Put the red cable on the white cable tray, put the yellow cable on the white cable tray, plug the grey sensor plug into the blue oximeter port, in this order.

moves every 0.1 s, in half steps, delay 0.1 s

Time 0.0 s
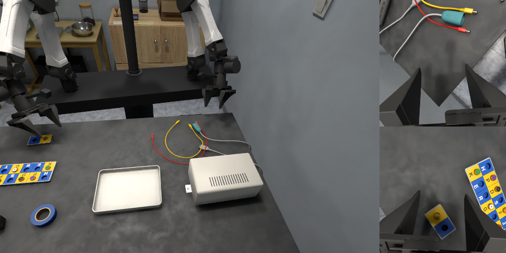C545 R385646378533589469469479407075 L538645430504583444425539553075

hold
R509498500496492503500
R522494501493480505500
R541488500487466511500
R560484498481452515500
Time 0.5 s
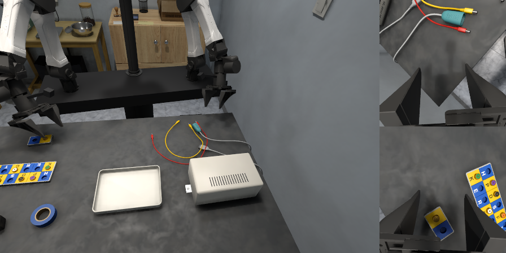C545 R388645378534589469477476406075 L538645430504583444425539553075

R572484501477444517500
R579484502476440519500
R580484500476440519500
R580486500476440519500
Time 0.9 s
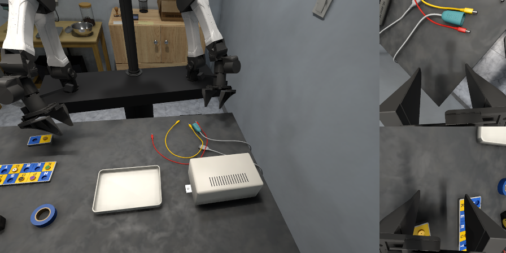C545 R401642378535588469514462408075 L538645430504583444425539553075

R581490501474438518500
R582492499474438518500
R582494497474440518500
R580496496475440516500
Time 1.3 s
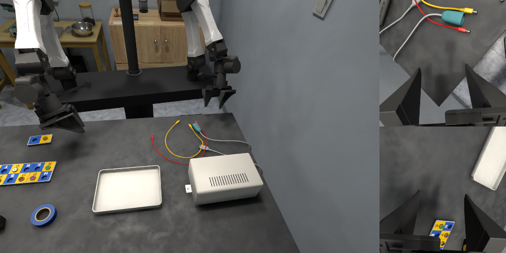C545 R416640378537587469551453428075 L538645430504583444425539553075

R581498494474440515500
R582500492473440517500
R580500491471440516500
R579500493471440516500
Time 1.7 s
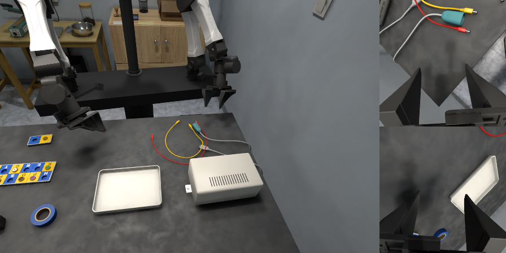C545 R431640377540586469578450462075 L538645430504583444425539553075

R579502493472440514500
R580504491472440514500
R583506490470440513500
R585508489470442513500
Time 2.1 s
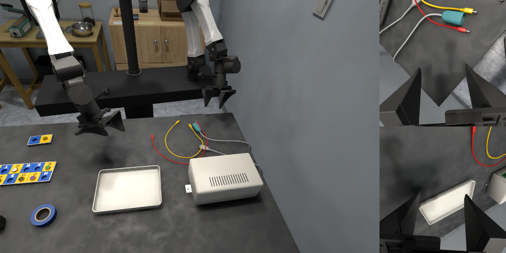C545 R446640376544584470589455504075 L538645430504583444425539553075

R586512488468442512500
R588512489468442512500
R586514488468440512500
R586514485467442511493
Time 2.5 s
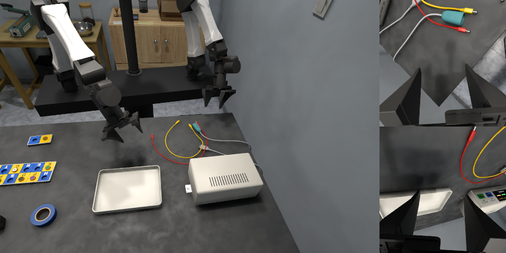C545 R462642374549582471583467545075 L538645430504583444425539553075

R585516482467442510500
R584516480467442510487
R585520478466442509500
R583522477465442510489
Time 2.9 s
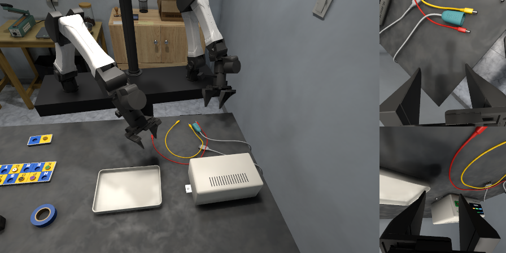C545 R478645370555579473561485578056 L538645430504583444425539553075

R582524479466444509500
R583526481466444509495
R571524486471452507500
R552518492479464505500
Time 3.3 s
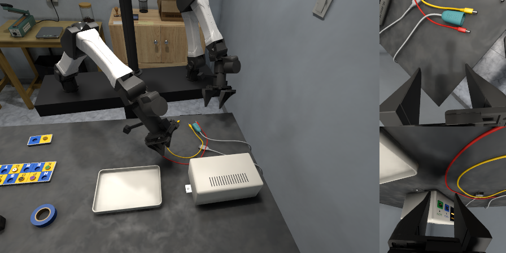C545 R494649366560576476529507595040 L538645430504583444425539553075

R531512497489478503500
R514506499495490502500
R504504500
hold
